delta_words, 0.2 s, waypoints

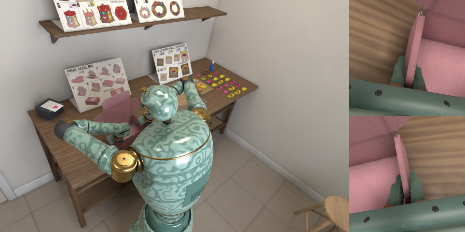R -104 979 1063, -42 83 35, 66 1 75, 12. L -249 996 899, -39 85 35, 66 0 75, 9. Base. Camera 1819, 9 64 77, 99 -13 0

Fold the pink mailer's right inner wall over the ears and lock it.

R right 1 down 7 away 2 tipright 1 close 8 L left 2 down 4 away 1 tipaway 1 close 9 B500500500
